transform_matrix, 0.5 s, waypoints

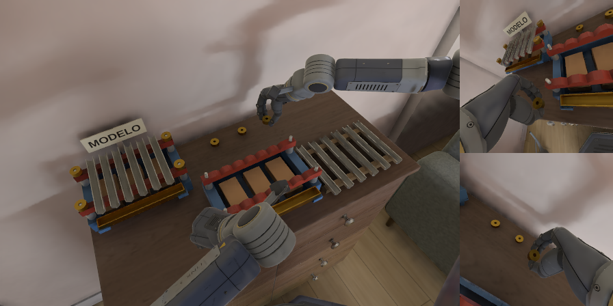R 592 -156 989, 0 17 -99, 100 0 0, 19, tips 16 30 124, 24 65 125, 6 63 125, -10 43 56, -22 42 51. L 350 150 997, 0 0 -100, -92 -38 0, 20, tips 14 -29 124, 24 -63 126, 6 -64 125, -10 -42 56, -22 -42 51. Base. Camera 115 224 1588, 56 -28 -78, -53 -85 -7
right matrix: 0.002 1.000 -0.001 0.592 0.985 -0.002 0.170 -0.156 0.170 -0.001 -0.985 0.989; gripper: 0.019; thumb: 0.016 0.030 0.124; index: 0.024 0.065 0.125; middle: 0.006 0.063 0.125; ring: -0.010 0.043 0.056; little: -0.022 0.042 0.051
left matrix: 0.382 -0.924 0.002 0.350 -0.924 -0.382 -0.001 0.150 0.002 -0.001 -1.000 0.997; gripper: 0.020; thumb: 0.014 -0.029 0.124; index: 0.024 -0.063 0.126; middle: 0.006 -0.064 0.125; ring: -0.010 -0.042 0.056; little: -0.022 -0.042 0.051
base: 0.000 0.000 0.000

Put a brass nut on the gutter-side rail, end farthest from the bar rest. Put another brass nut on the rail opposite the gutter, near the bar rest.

right matrix: -0.365 0.929 -0.066 0.559 0.915 0.370 0.162 -0.153 0.175 -0.001 -0.985 1.010; gripper: 0.005; thumb: 0.016 0.045 0.119; index: 0.023 0.056 0.123; middle: 0.006 0.056 0.122; little: -0.021 0.041 0.051
left matrix: 0.269 -0.963 -0.001 0.356 -0.963 -0.269 -0.001 0.145 0.000 0.001 -1.000 1.028; gripper: 0.005; thumb: 0.016 -0.046 0.119; index: 0.022 -0.053 0.123; middle: 0.006 -0.056 0.122; little: -0.021 -0.041 0.051
